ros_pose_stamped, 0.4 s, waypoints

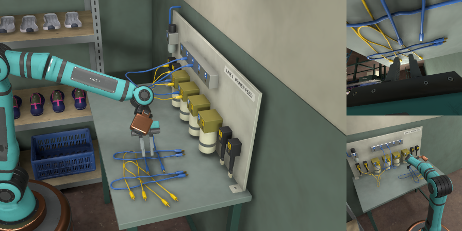R 614 -301 78, -9 -62 -78, 99 -15 0, 22. Camera 278 -1407 983, 31 79 -53, 93 -35 2
pose: {position: {x: 0.6141, y: -0.3005, z: 0.0776}, orientation: {x: 0.714, y: 0.617, z: -0.251, w: 0.216}}
gripper: {position: 0.0223}

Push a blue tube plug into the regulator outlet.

pose: {position: {x: 0.6085, y: -0.3092, z: 0.0212}, orientation: {x: 0.718, y: 0.610, z: -0.255, w: 0.218}}
